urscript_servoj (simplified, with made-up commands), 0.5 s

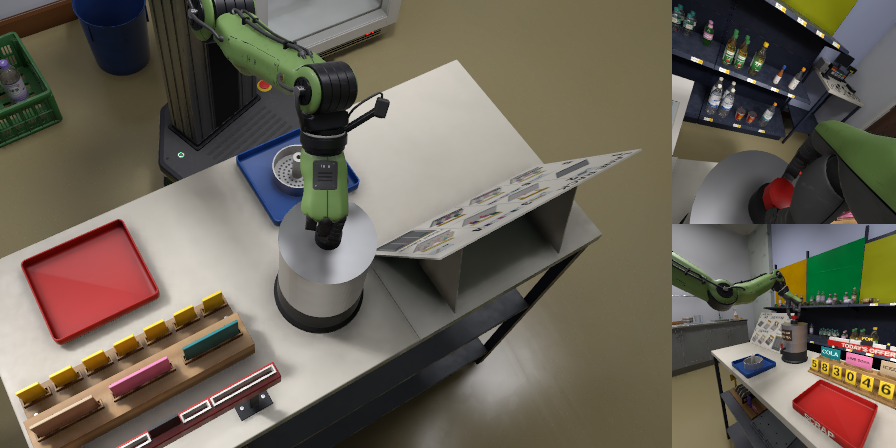R joints 45 28 68 -83 34, 651 -457 1115, 2 0 -100, 67 -75 1, 14, tips 16 27 124, 15 68 125, 7 44 66, -10 41 58. Torso joints 863. Base. Camera 919 -889 2058, -24 41 -88, 76 64 9
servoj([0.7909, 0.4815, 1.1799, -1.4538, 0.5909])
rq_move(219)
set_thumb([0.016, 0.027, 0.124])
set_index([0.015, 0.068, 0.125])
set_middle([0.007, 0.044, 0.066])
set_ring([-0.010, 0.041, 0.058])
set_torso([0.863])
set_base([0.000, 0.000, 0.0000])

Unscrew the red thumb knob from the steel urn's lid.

servoj([0.6200, 0.4610, 1.3951, -1.2326, -0.4247])
rq_move(255)
set_thumb([0.015, 0.042, 0.120])
set_index([0.017, 0.050, 0.120])
set_middle([0.007, 0.045, 0.062])
set_ring([-0.010, 0.041, 0.057])
set_base([0.000, 0.000, 0.0003])
